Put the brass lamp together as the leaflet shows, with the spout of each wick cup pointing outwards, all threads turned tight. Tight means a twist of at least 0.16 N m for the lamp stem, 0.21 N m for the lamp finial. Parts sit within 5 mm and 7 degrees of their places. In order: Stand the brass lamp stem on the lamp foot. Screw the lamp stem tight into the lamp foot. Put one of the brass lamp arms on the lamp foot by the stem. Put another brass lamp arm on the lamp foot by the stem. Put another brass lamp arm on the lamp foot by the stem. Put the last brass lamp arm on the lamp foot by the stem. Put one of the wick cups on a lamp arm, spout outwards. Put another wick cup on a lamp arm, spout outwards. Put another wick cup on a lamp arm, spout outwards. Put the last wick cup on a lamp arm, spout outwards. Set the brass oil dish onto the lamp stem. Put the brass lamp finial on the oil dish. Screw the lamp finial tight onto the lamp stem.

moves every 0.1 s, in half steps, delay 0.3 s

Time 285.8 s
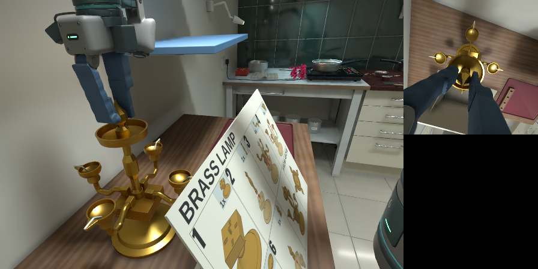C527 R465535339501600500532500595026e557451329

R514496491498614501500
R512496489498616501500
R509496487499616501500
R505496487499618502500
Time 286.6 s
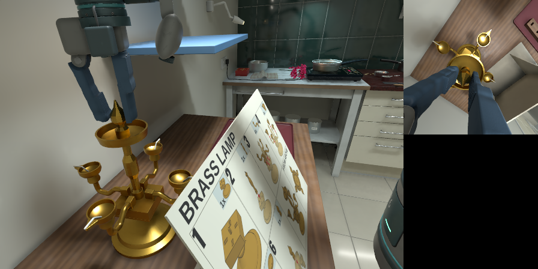C527 R467535336500600500599500489026e559448327

R492496491498618501500
R490496492500616503500
R488496496500616503500
R487496499499618502500
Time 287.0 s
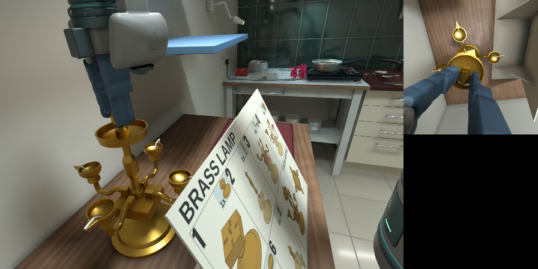C527 R466535333501600500558500419026e558449326

R487496501500618502500
R488496504500616502500
R490496508500616502500
R491496510501616502500
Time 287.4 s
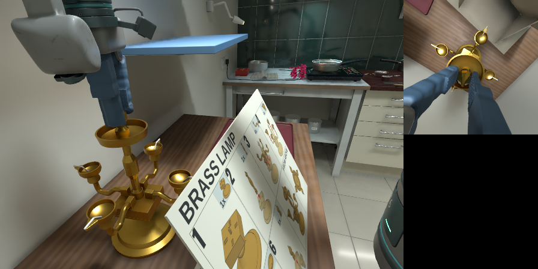C527 R463535333500600500478500402026e556452326

R494496512501618502500
R495496514500618500500
R498496515500616500500
R501496515502616501500
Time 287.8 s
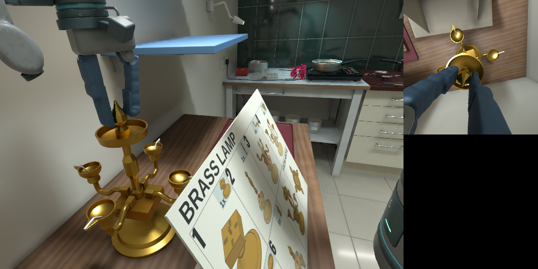C527 R461535335500600500408500460026e554453327

R505496515502618500500
R508496515500618500500
R511496513500616500500
R513496511500616500500
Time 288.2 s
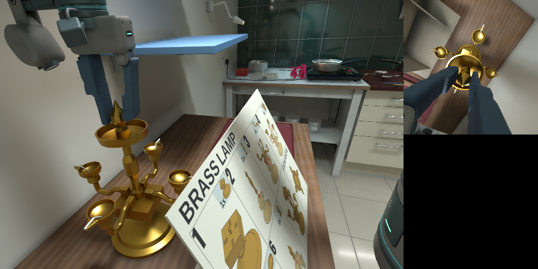C527 R461535337500600500409500541026e554454328

R515496508501618499500
R515496506500610497500
R512496503498570499500
R508496502500528500500
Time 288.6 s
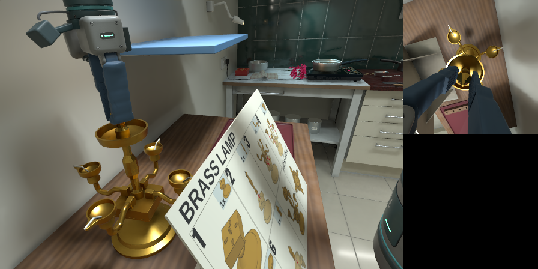C527 R462535339500600500460500591026e555452329

hold
hold
R504496500500500500512
hold
